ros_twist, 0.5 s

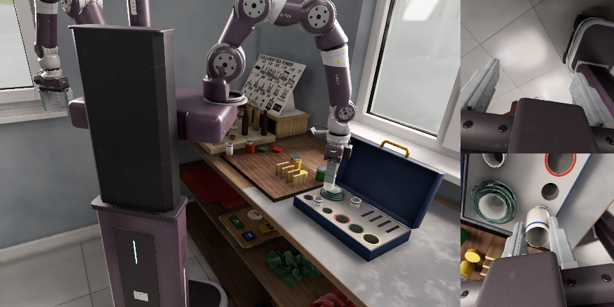R 124 -528 154, 1 -1 -100, -97 23 -1, 30. L 203 517 258, 0 0 -100, 0 -100 0, 94. Base. Camera -825 -400 645, 89 19 -42, 22 -97 3

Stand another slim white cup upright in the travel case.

right_twist: {linear: {x: -0.046, y: -0.010, z: -0.113}, angular: {x: 0.00, y: 0.00, z: -0.09}}
right_gripper: {position: 0.000}
left_twist: {linear: {x: 0.000, y: 0.000, z: 0.000}, angular: {x: 0.00, y: 0.00, z: 0.00}}
left_gripper: {position: 0.094}
cmd_vel: {linear: {x: 0.000, y: 0.000}, angular: {z: 0.000}}
